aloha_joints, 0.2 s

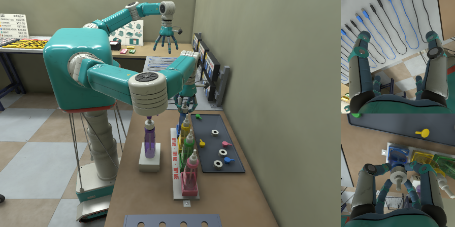R joints 70 81 -59 116 97 -90 -167, 406 -341 166, 0 0 -100, -78 -63 0, 40, tips 0 -27 123, 27 0 123, 0 27 123, -27 0 123. L joints 105 49 -74 91 -70 97 -25, 463 139 293, 0 0 -100, 0 -100 0, 126, tips 0 73 123, 73 0 123, 0 -73 123, -73 0 123. Torso joints 413. Base. Camera 118 -954 602, 28 77 -57, 95 -31 5
[1.838, 0.858, -1.299, 1.584, -1.216, 1.689, -0.429, 1.00, 0.000, 0.073, 0.123, 0.073, 0.000, 0.123, 0.000, -0.073, 0.123, -0.073, 0.000, 0.123, 1.214, 1.415, -1.037, 2.033, 1.690, -1.575, -2.923, 0.32, 0.000, -0.027, 0.123, 0.027, 0.000, 0.123, 0.000, 0.027, 0.123, -0.027, 0.000, 0.123, 0.413, 0.000, 0.000, 0.000]

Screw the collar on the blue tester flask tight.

[1.838, 0.857, -1.299, 1.584, -1.216, 1.689, -0.429, 1.00, 0.000, 0.073, 0.123, 0.073, 0.000, 0.123, 0.000, -0.073, 0.123, -0.073, 0.000, 0.123, 1.214, 1.415, -1.037, 2.033, 1.690, -1.574, -2.921, 0.24, 0.000, -0.020, 0.123, 0.023, 0.000, 0.123, 0.000, 0.024, 0.123, -0.022, 0.000, 0.123, 0.413, 0.000, 0.000, 0.000]
